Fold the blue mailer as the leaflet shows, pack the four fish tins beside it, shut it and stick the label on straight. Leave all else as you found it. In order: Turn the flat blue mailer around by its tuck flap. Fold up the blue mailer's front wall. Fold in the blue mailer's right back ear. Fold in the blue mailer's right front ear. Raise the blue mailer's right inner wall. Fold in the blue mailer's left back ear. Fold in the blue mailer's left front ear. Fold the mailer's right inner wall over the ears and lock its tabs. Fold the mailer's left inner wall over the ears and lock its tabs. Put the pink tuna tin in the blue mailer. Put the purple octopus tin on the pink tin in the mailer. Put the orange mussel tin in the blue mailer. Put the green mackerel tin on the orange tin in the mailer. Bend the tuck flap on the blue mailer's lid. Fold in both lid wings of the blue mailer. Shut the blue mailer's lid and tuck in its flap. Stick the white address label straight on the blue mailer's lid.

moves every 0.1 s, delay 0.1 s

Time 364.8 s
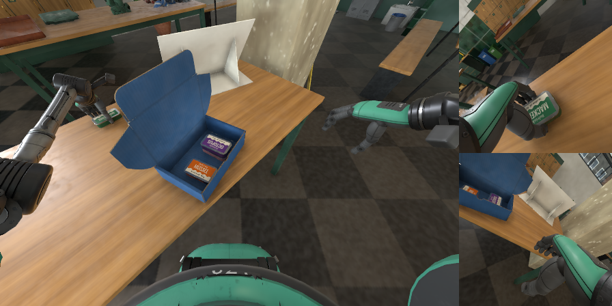C555 R575579319492599511443486581076t515501624i521592625m504593626r487592621l473594607e617571223 L366614377501600500573500431054t516489625i520421625m504421625r487421622l472421609e401564276 E500546

L500484500
L500468500
L499458500
L500459499
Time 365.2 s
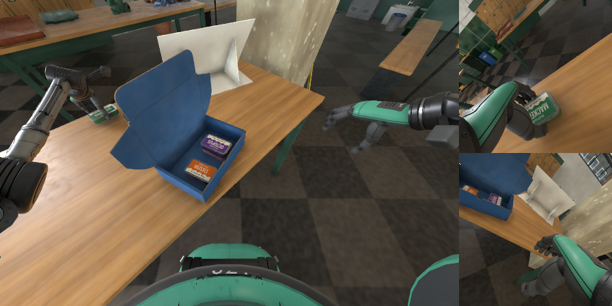C555 R575579319492599511443486581076t515501624i521592625m504593626r487592621l473594607e617571223 L366606377500600500573500431054t516489625i520421625m504421625r487421622l472421609e400563276 E500546

L500473500
hold
L500499500t499476496i500512498l500501500
hold
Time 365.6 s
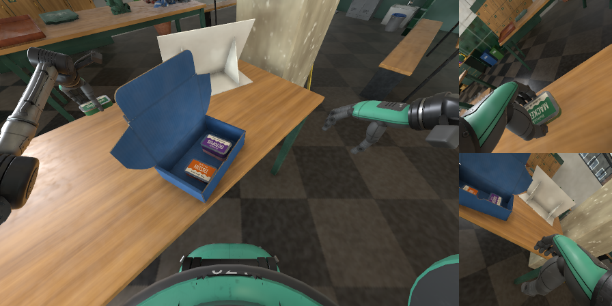C555 R575579319492599511443486581076t515501624i521592625m504593626r487592621l473594607e617571223 L366597377500600500573500431054t516489625i520421625m504421625r487421622l472422609e399560277 E500546

hold
hold
hold
B500497505
B500491513
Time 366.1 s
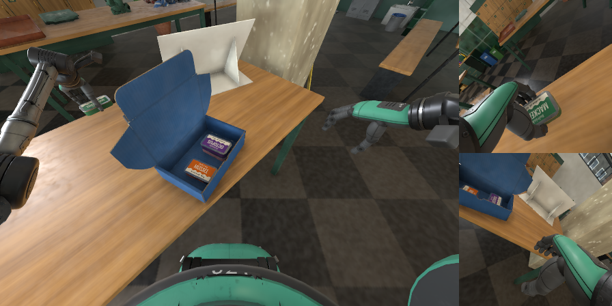C555 R575579319492599511443486581076t515501624i521592625m504593626r487592621l473594607e617571223 L366597377501600500573500431054t515489624i521421625m504421625r487421622l472422609e399560277 E500546

B500483523
B500476532
B500470542
B500464551
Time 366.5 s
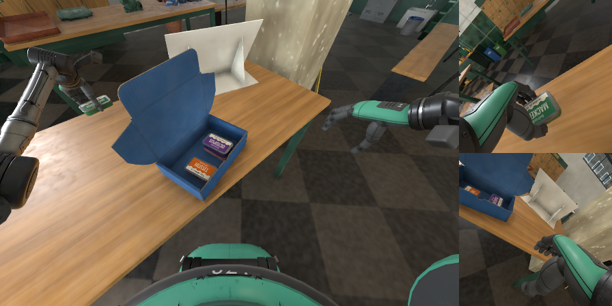C555 R575579319492599511443486581076t515501624i521592625m504593626r487592621l473594607e617571224 L366597377501600500573500431054t515489624i521421625m504421625r487421622l472422609e399560277 E500546

B501458559
B501452567
B502448573
Lt498477497l500501500 B502444579
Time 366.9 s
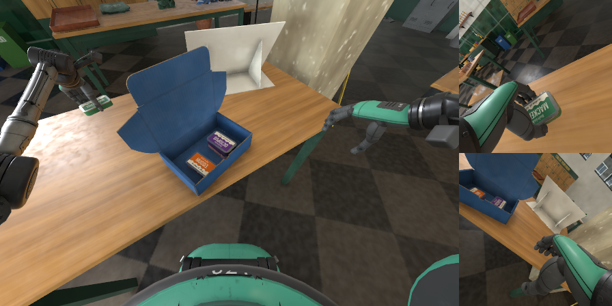C555 R575579319492599511443486581076t515501624i521592625m504593626r487592621l473594607e617571224 L366597377501600500573500431054t515489624i521421625m504421625r487421622l472422609e399560277 E500546

B502441583
B502438586
B503437588
B503436589
